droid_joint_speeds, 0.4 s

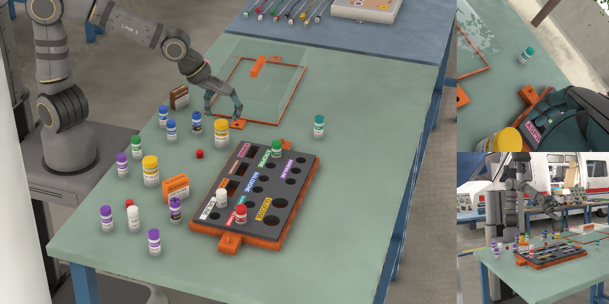R joints 24 -13 43 125 4 29 9, 425 144 98, 0 0 -100, 99 17 0, 53, tips 13 7 104, 17 72 105, 3 73 105. Torso joints 465. Camera 1003 -1361 1120, -29 76 -58, 94 34 -1

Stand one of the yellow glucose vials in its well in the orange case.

[0.01, 0.02, 0.03, 0.02, -0.03, -0.04, 0.04, 0.36, 0.000, 0.006, 0.000, 0.000, -0.008, 0.000, 0.000, -0.006, 0.000, 0.000]
